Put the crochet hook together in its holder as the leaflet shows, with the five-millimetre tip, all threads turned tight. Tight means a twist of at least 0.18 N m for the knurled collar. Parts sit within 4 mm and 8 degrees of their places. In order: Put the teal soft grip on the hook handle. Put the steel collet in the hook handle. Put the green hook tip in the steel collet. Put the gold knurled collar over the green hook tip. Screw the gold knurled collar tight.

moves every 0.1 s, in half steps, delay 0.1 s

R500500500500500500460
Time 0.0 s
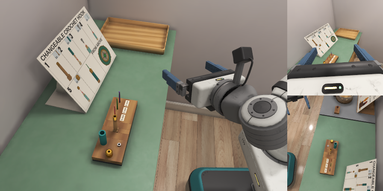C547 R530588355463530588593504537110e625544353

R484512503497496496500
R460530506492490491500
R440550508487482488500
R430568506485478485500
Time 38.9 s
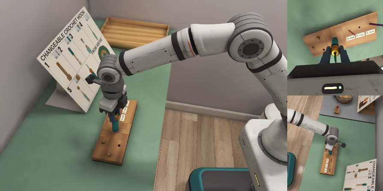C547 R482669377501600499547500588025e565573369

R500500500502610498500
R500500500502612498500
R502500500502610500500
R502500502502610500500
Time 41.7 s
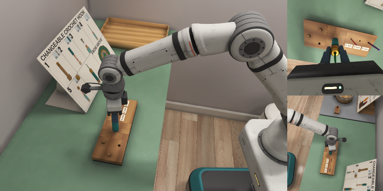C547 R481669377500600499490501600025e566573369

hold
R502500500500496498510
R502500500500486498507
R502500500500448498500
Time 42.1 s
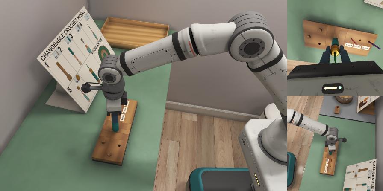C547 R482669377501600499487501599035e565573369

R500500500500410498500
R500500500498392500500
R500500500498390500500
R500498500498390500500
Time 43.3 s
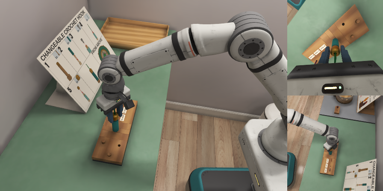C547 R482669377501600499444500417031e565573369

R500500500498388500500
R500500500498390500500
R500500500500390500500
R500500500500390500500
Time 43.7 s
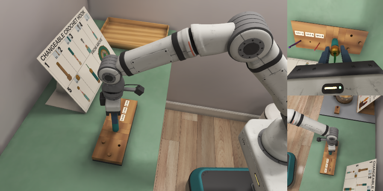C547 R482669377501600499515499401031e565573369

R502498500500390500500
R502498502498390500500
R500500500498390500500
R500500500500390500500
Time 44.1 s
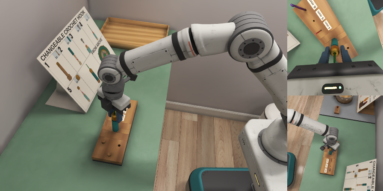C547 R482669377501600499589498454031e565573369

R500500500500390500500
R500498500498390500500
R500500500498390500500
R500500500500390500500
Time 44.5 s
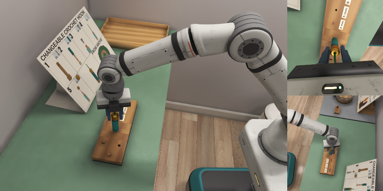C547 R482669377501600499594499535031e565573369

R500500500500390500500
R500498500498390500500
R500498500498396500500
R500498500498436500500
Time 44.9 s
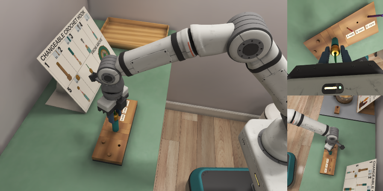C547 R482669377502600499539500592031e565574369

R500500500500478500500
hold
hold
R502500500500504502469
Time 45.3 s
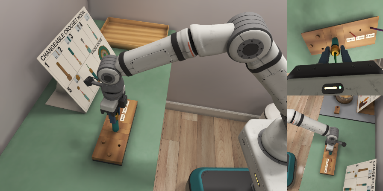C547 R482669377502600499530500596031e565574369

R502500500500516500500
R500498500500552500500
R500500500500590500500
R500500500500606500500
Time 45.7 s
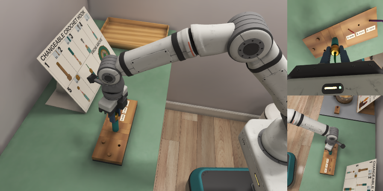C547 R482669377501600499555500584025e565573369

R500500500502610500500
R500500502502612500500
R500500502502610500500
R502500502502610498500
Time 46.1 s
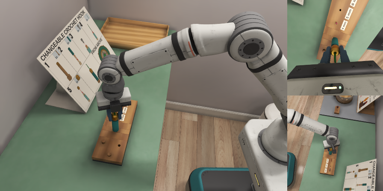C547 R481669377500600498600500505025e565573369

R502500502502610498500
R502500502504610497500
R502500502502610498500
R502500500502610498500
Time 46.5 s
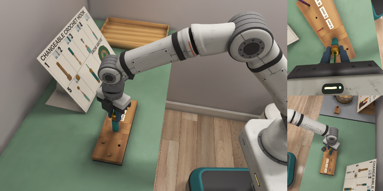C547 R481669377500600499578499437025e565573369

R504500499502612498500
R502500500500612498500
R502500500500610498500
R502500500500610498500
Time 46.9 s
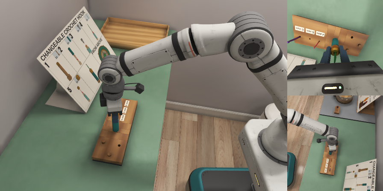C547 R481669377501600499495499400025e565573369

R502500500500610498500
R502500500500610500500
R502500500502610500500
R502500500502610498500
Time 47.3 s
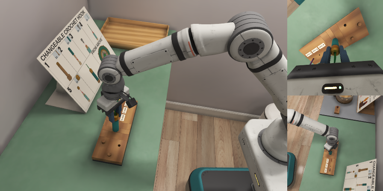C547 R482669377501600499430500429025e565573369

R502500500500610498500
R502500500500612500500
R502500500502612498500
R502500500502610498500
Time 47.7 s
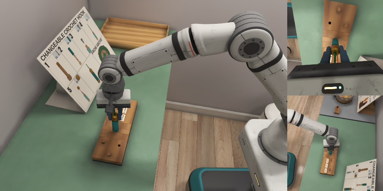C547 R481669377500600499401501516025e565573369

R502500500502610498500
R502500500502610498500
R502500500500610498500
R502500500500610498500
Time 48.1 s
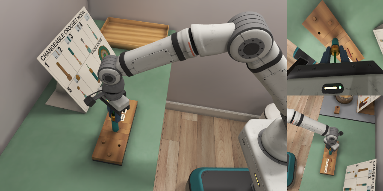C547 R481669377500600499437501578025e565573369

R502500500500602498500
R502500500500564498500
R502500500500524498500
hold
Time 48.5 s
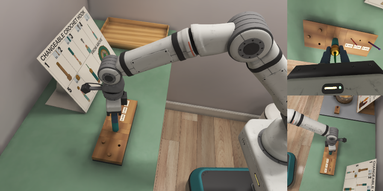C547 R481669377501600499491501600025e565573369

hold
R502500500500496500510
R502500500500484500506
R502500500500448498500
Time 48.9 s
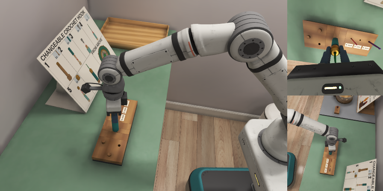C547 R482669377500600499489501599025e565573369

R500500500500410498500
R500500500498392500500
R500498500498390500500
R500498500498390500500
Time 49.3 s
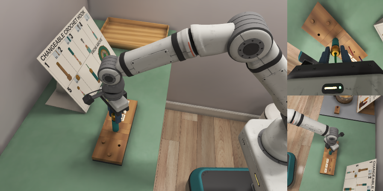C547 R482669377501600499430501571031e565573369

R500500500500390500500
R500500500500390500500
R500498500498390500500
R500500500498390500500
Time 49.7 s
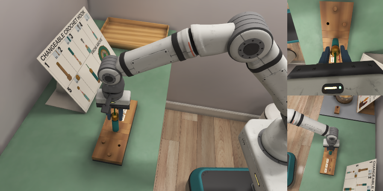C547 R482669377501600499400501496031e565573369

R502500500500390500500
R502500500500390500500
R500498500500390500500
R500500500498390500500
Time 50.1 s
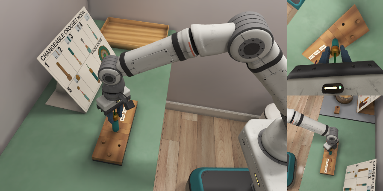C547 R482669377501600499436500423031e565573369

R500500500498388498500
R500500502500388500500
R500500500500390500500
R502498500500390500500
